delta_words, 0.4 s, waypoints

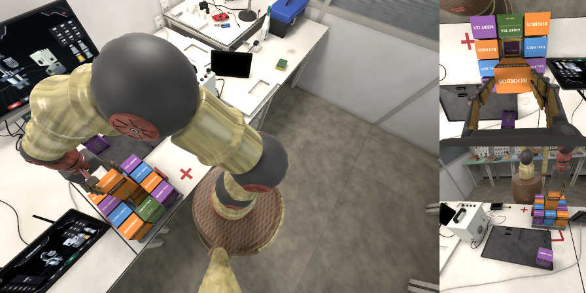R -420 658 187, 0 100 0, -61 0 -79, 80. Base. Camera 955, 0 89 45, 100 0 0

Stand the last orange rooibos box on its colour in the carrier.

R down 49 tipaway 0 close 3 B500500500
